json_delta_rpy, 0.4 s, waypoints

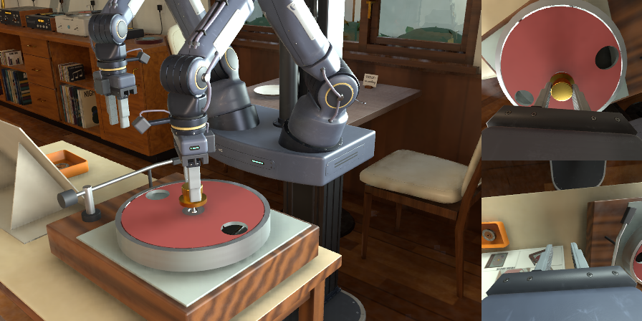R 430 -174 218, 0 0 -100, -1 100 0, 36. L 524 196 175, 0 0 -100, -54 -84 0, 39. Base. Camera 1108 873 593, -68 -64 -37, -68 74 -3

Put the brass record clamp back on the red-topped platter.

{"right": {"position": {"x": 0.1, "y": -0.2, "z": -0.1}, "rotation": {"roll": -0.1, "pitch": 0.0, "yaw": 0.0}}, "left": {"position": {"x": 0.0, "y": 0.2, "z": -8.6}, "grip": 0.26}}
